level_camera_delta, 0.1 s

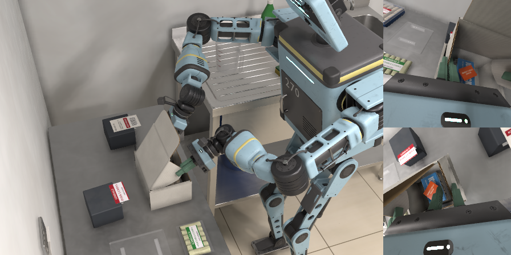R -102 1172 1247, -51 83 -20, -17 14 98, 23. L -41 1180 1089, -81 47 -34, -41 -4 91, 2. Base. Camera 1329, 0 67 75, 100 0 0

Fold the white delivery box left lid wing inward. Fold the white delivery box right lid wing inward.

R504508502499500503499 L503510502497500508498
